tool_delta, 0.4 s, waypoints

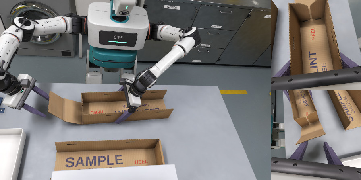R -254 813 477, 49 87 10, -25 24 -94, 62. L 52 893 541, -42 90 -8, -19 0 98, 120. Base. Camera 1775, 13 79 60, 99 -16 0

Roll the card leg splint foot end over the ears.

R562475517500500534522 L498500508501498499495 B501500500
